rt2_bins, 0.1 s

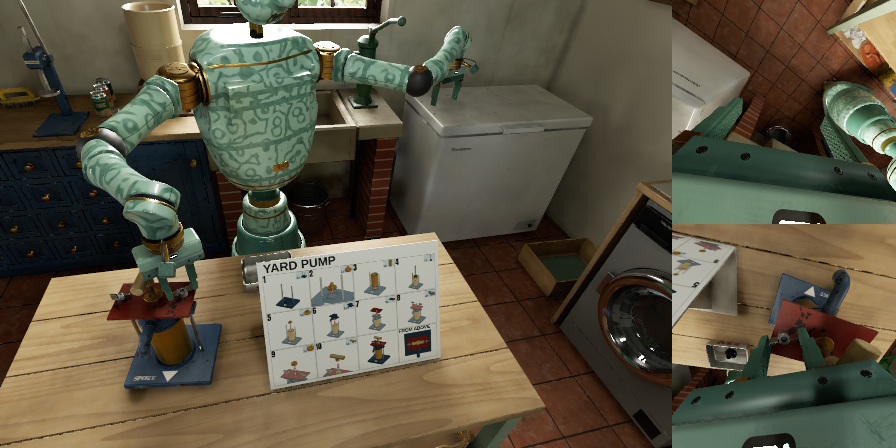R 540 -452 251, 1 1 -100, -2 -100 -1, 39. L 232 677 313, 0 0 -100, 0 -100 0, 110. Base. Camera 1117 -520 850, -60 48 -64, 59 80 4

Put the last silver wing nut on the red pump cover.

0 128 128 125 128 128 114 255 128 128 128 128 128 128 0 128 128 128
